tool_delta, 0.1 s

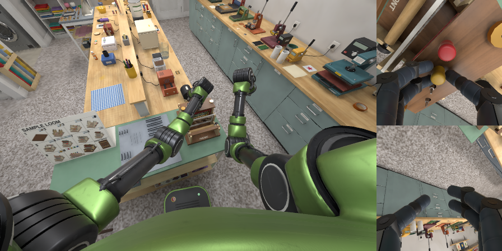R 342 592 618, 6 82 57, -90 -19 38, 25, tips 0 -22 145, 12 20 147, -12 20 146. L 50 677 574, 12 99 11, -85 4 53, 14, tips 0 16 144, 12 -17 145, -12 -13 145. Base. Camera 899, 0 85 52, 100 0 0

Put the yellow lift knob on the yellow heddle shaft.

R500500500500500500499t500500500i500500500m500500500 L496499479500502500499t500500500i500502499m500500500 B500500500
